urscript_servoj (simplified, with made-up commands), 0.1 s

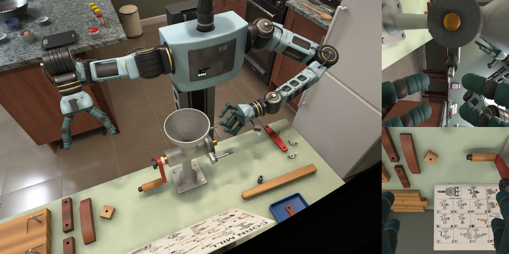R joints 115 122 -72 125 100 -100 -86, 300 -489 292, 50 0 -87, 0 100 0, 112, tips 19 -66 131, 19 66 131, -19 66 131, -19 -66 131. L joints 63 54 -91 130 -25 13 -94, 319 -65 165, -1 -99 -12, 0 -12 99, 29, tips 19 23 109, 19 -23 109, -19 -22 109, -19 23 109. Torso joints 701. Base. Camera 835 -348 832, -62 21 -76, 37 93 -5
right: servoj([2.0105, 2.1265, -1.2628, 2.1817, 1.7434, -1.7377, -1.4982])
right: rq_move(0)
right: set_thumb([0.019, -0.066, 0.131])
right: set_index([0.019, 0.066, 0.131])
right: set_middle([-0.019, 0.066, 0.131])
right: set_ring([-0.019, -0.066, 0.131])
left: servoj([1.0956, 0.9430, -1.5964, 2.2623, -0.4395, 0.2290, -1.6424])
left: rq_move(188)
left: set_thumb([0.019, 0.023, 0.109])
left: set_index([0.019, -0.023, 0.109])
left: set_middle([-0.019, -0.022, 0.109])
left: set_ring([-0.019, 0.023, 0.109])
set_torso([0.701])
set_base([0.000, 0.000, 0.0000])

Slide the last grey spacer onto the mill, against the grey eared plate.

right: servoj([2.0099, 2.1285, -1.2646, 2.1830, 1.7422, -1.7359, -1.4992])
left: servoj([1.7578, 0.8741, -2.0394, 2.2051, -0.6630, 0.2847, -1.1035])
left: rq_move(189)
left: set_index([0.019, -0.022, 0.109])
set_base([0.000, 0.000, 0.0001])
